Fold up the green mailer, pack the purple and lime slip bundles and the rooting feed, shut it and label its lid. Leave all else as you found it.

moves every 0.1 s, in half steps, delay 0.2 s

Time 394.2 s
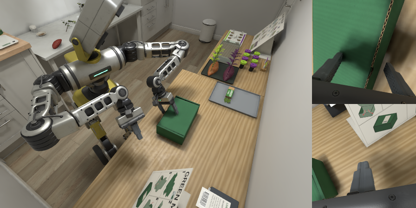C549 R488658337539577449420500440000e416610314 L527682392544586476424550542083e542622464

L493408504
L520410489e495454509
L547422474
L564436464
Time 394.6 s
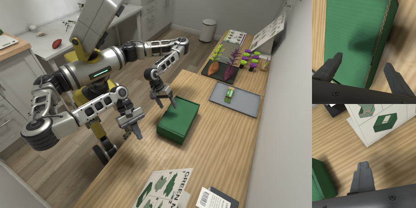C549 R488658337539577449420500440000e416610314 L526664393543587476424550542083e542614466

L572444460
L567448461
L542468477
L515488492
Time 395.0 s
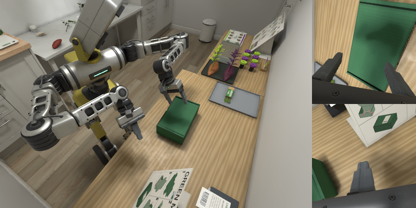C549 R488658337539577449420500440000e416610314 L540651385543587476424549542083e541610465

L502498499499500498500
hold
hold
hold
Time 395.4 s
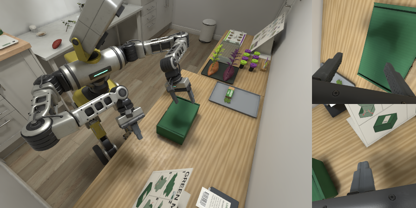C549 R488658337539577449420500440000e416610314 L542649383544587476424550542083e541609465

hold
B500500496
B500500483
B500500465
R499500498 L497500497 B500500450
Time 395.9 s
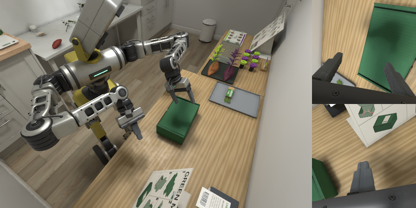C549 R488658336538577448420500441000e414610314 L542649382544587475425550543083e542609462

B500500441
R498500499 B500500439
B500500444
B500500455
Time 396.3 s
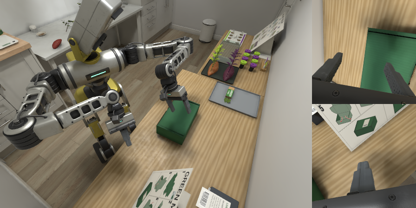C549 R470658325528577442410500456000e395610317 L531649361538587468434550556083e546609440

B500500470
R502500501 B500500487
R504500501 L503500503
hold
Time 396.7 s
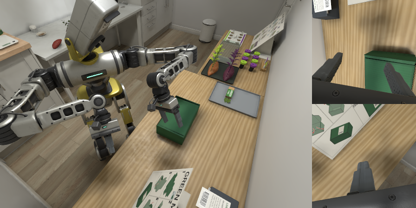C549 R459658320523577440406500465000e384610320 L524649350535587464439550562083e547609428

L500500500
R498500499
hold
hold
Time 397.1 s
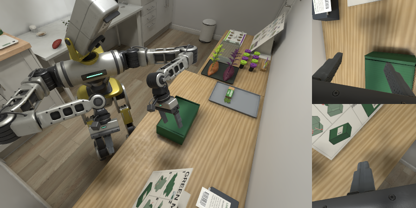C549 R460658321523577440406500465000e384610320 L525649350535587464439550562083e547609429

hold
L521524479485516496460
L542548456468534489460
L548552447462540487460
L544544442462542487476
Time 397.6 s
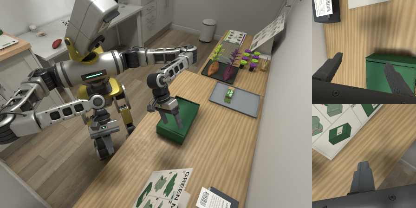C549 R460658321523577440406500465000e384610320 L528653347534582455446556562065e548614434

L543530429462540487500
L544518417464538488500
L540504410464538488500
L535494406464540488500e499510466
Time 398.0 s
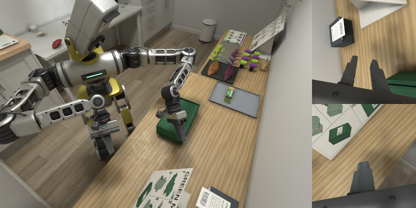C549 R460658321523577440406500465000e384610320 L539662330521560423473579555026e549622441

L533490407464540488500e497504451
L532490411462538489500e495488436
Re498498499 L537496421465534490500e487470421
L539498436474528490500e483478422
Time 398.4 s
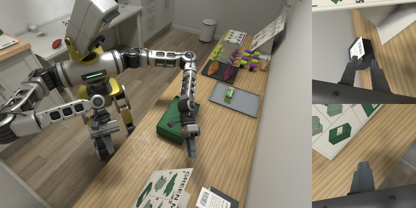C549 R460658321522576440406500465000e384609320 L546661310500536407494593536026e548622431

L526498466485516494500e487492451
L509498490e495496482
Le500500500
hold
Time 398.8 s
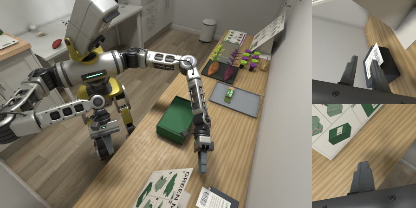C549 R460658321523577440406500465000e384609320 L552661301488525404502597525026e546619419

hold
hold
L500500500498500499500
L499514496
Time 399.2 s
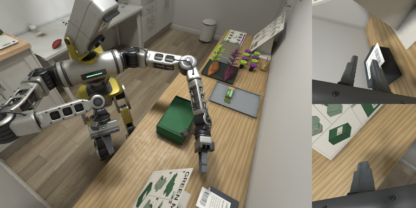C549 R460658321523577440406500465000e384609320 L552661301489525404502597525026e546619420

L498538491
L498554485
L497556482e488532468
L496548472e482526460
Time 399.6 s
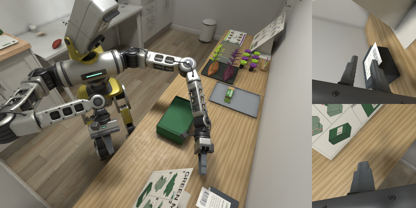C549 R460658321523577440406500465000e384609320 L551668299489524404503597524026e545625417

L496532457
L494520446
L494518442
L494512455
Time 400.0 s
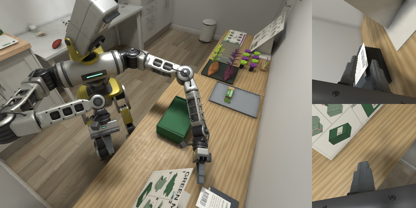C549 R460658321523576440406500465000e384609320 L551675292489524404503597524026e540630406

L498504479
L501500496
hold
hold
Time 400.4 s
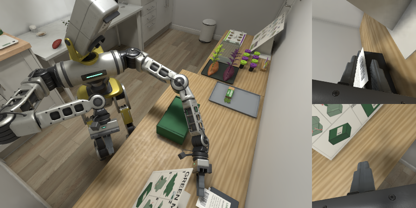C549 R460658321523576440406500465000e384609320 L550677285489524404503597524026e535632399

hold
L500500500500500500474
hold
hold
hold
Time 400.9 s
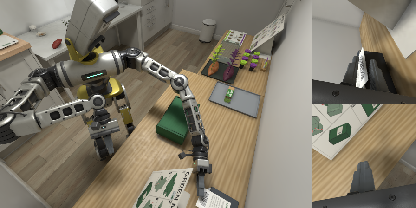C549 R460658321523577440406500465000e384609320 L550677285489524404502597524001e535632399

hold
hold
L498498501
L498492501
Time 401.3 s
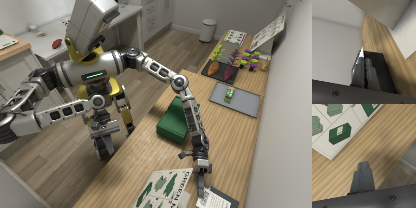C549 R460658321523577440406500465000e384609320 L550677285489522403502597522002e535632399

L495486503
L490480506
L490470507
L487460509502500499500
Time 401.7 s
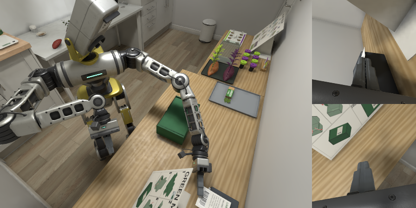C549 R460658321523577440406500465000e384609320 L548673285489524403502597523000e537630401

L487452509
L488444507
L491454504
L495478503
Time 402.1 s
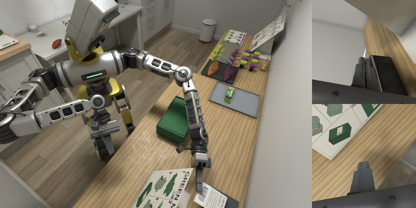C549 R460658321523577440406500465000e384609320 L546662287489524404503597524000e540623406

hold
hold
hold
L521464514499492504500
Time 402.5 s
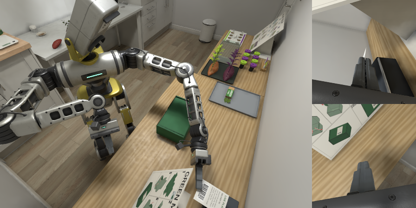C549 R460658321523577440406500465000e384609320 L545661287489525404503597524000e540621407

L539426532498484506500
L538414548500482508500
L525424557502484509500
L507436569503488511500
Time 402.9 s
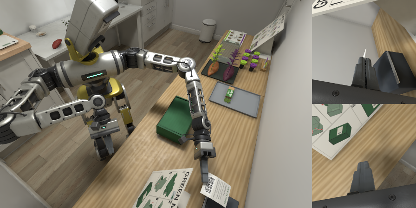C549 R460658321523577440406500465000e384609320 L552646295498524403496597524000e544615416

L486444577504492514500
L463446573505498512500
L443444561502504507500e499464562
L432442547500510500500e496470551
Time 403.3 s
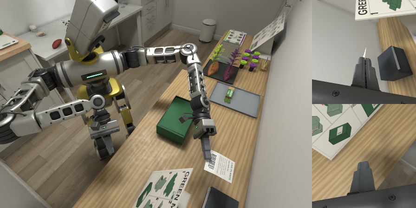C549 R460658321523577440406500465000e384609320 L547633311501526404486596526000e547606433

L427438537499512496500e497482541
L425434531498512491500e499498531
L425434529497514489500e500504523
L425434529498514487500e498496520
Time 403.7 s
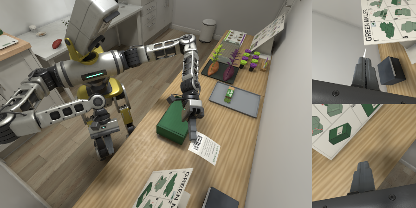C549 R460658321523577440406500465000e384609320 L531619320494525403493596526000e546603443

L430438528496512486500
L455462518496508491500
hold
hold
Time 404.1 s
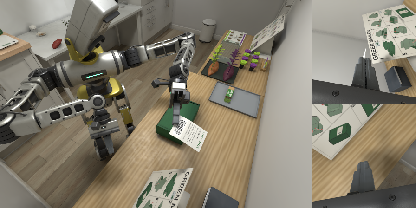C549 R460658321523576440406500465000e384609320 L520609325489524404503597524000e546602447

L501500498
hold
hold
B500500504
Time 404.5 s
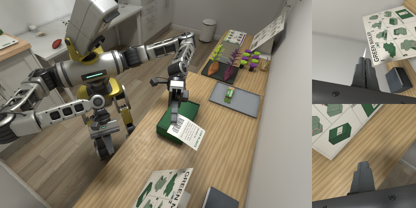C549 R460658321523577440406500465000e384609320 L520609324489524404503597524000e546602447

B500500514
B500500527
R502500501 L501500502 B500500541
L503500503 B500500553
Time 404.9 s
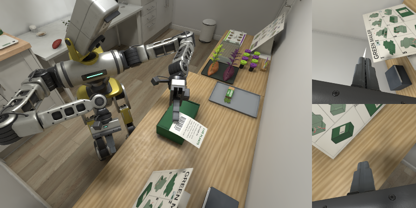C549 R464658322525577441408500461000e389609318 L524609329493524403502597524000e545601452

R501500502 B500500562
B500500568
B500500571
B500500571
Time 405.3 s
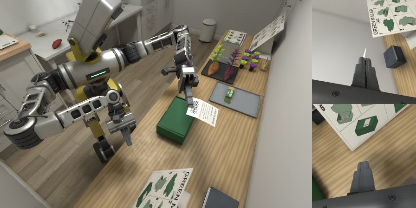C549 R483658333535577446417500445000e410609315 L541609350511524404497597524000e538602475

B500500568
B500500562
B500500552
B500500541
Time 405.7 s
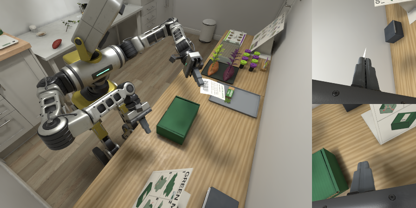C549 R503658350547577456431500427000e433609315 L555609380532524408492597522000e526602499

B500500528
R501500498 L499500498 B500500513
R499500498 L499500496
hold
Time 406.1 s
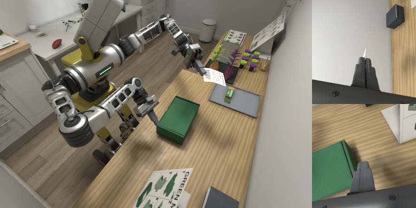C549 R508658356550577459437500423000e444609317 L558609390539524411490597522000e519602508

hold
hold
L477538493499510502500
L453576489501522502500
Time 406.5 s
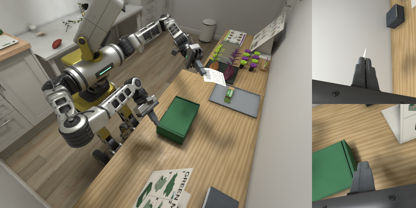C549 R508658356550577459437500423000e443609317 L558609389539524411490597522000e519602508

L445592489501526504500
L443588490501526504500e506528502
L446584493501524502500e506530500
L450580494501524502500e507532496
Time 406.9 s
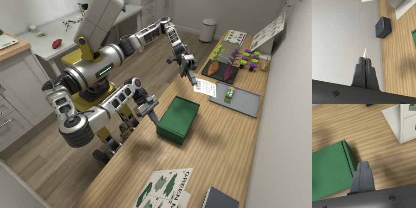C549 R508658356550577459437500423000e443609317 L547627387522525406492597524000e520608509

L454570495501522504500e507544496
L459558497501518502500
L463554500502516501500
R515502506501492502540 L462558502502518501500
